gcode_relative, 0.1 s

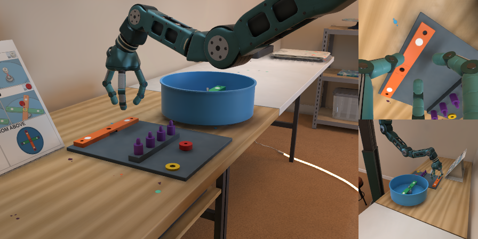R 560 -388 87, 1 -1 -100, -88 48 -1, 51, tips 0 -34 152, 29 17 152, -29 17 152. Base. Camera 415 636 370, -1 -95 -31, -100 1 1

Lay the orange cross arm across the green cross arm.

G91 G1 X0.4 Y-0.3 Z-0.5 A0.2 B0.1 C-0.2 S51.7
